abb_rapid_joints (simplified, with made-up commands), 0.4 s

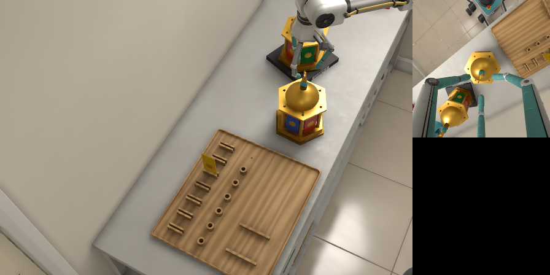R joints 103 75 -99 114 92 -95 19, 485 -452 1144, -2 -7 -100, 95 31 -4, 60, tips 0 -37 199, 32 18 199, -31 18 199. Torso joints 504. Base. Camera 268 535 2274, 28 -48 -83, -91 -40 -8
MoveAbsJ [103.3,75.3,-98.9,113.5,91.8,-95.4,19.4], v10, fine, tool0;
g_MoveTo 59.6;
Set_thumb [0.0,-36.6,199.4];
Set_index [31.5,17.8,199.4];
Set_middle [-30.9,17.9,199.2];
Set_torso [503.7];
Set_base [0.0,0.0,0.0];

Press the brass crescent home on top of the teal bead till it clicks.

MoveAbsJ [109.9,74.0,-97.9,111.6,96.5,-101.7,19.1], v150, fine, tool0;
g_MoveTo 59.8;
Set_thumb [0.0,-36.9,199.4];
Set_index [31.1,17.8,199.5];
Set_middle [-30.6,18.0,199.6];
Set_base [0.0,-0.1,0.0];
